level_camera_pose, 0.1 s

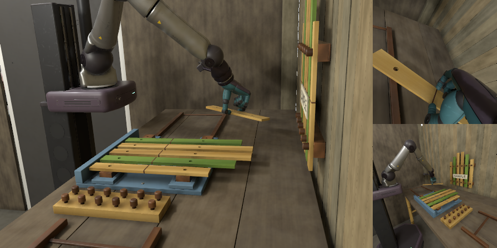R 158 292 1192, -4 100 -4, 84 6 54, 19, tips 17 23 107, 17 69 108, 6 45 63, -10 43 56, -22 42 51. Base. Camera 362, -1 26 97, 100 5 0
R539573548496600496584506554019t500500500i500500500m500500500r500500500l500500500 B500500500

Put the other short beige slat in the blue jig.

R526573539495600495571507570004t501511496i502489495m500499501r500499500l501500500
